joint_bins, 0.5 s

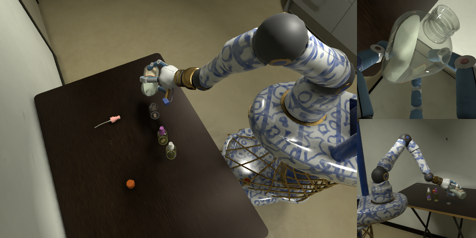R joints -42 47 -34 125 14 -41 25, 637 47 145, 88 -12 -46, 45 -11 89, 59, tips 0 -53 146, 23 14 145, -28 16 145. Torso joints 491. Camera 348 560 859, 14 -46 -88, -95 -32 1

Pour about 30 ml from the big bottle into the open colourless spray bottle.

127 151 124 119 123 120 115 72 128 128 128 119 133 126 137 131 125 129
